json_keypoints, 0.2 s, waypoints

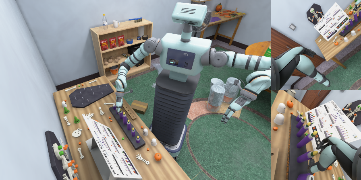R 453 -288 115, 2 -1 -100, 97 25 2, 24, tips 13 13 91, 14 63 92, 5 37 59. L 420 350 372, 0 0 -100, -91 42 0, 81, tips 13 10 103, 18 -89 104, 3 -90 105. Base. Camera 1057 179 957, -67 -37 -65, -47 88 -2
{"right": {"points": [450.2, -287.0, 235.3, 431.5, -293.6, 114.9, 474.0, -282.5, 115.7], "thumb": [13.4, 13.1, 91.1], "index": [13.5, 62.8, 91.5], "middle": [5.4, 36.6, 59.0]}, "left": {"points": [420.1, 349.7, 491.9, 374.0, 370.9, 372.1, 465.2, 328.5, 371.7], "thumb": [12.7, 10.3, 103.3], "index": [17.8, -89.0, 104.3], "middle": [3.4, -89.5, 105.2]}, "base": [0.0, 0.0, 0.000]}

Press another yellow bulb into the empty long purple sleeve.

{"right": {"points": [440.9, -283.8, 244.0, 419.4, -291.1, 123.8, 465.0, -279.2, 124.2], "thumb": [12.8, 12.1, 90.9], "index": [13.0, 66.8, 91.6], "middle": [5.4, 36.8, 62.0]}, "left": {"points": [419.8, 349.8, 492.0, 373.7, 370.8, 372.2, 464.9, 328.5, 371.9]}, "base": [0.0, -0.1, 0.000]}
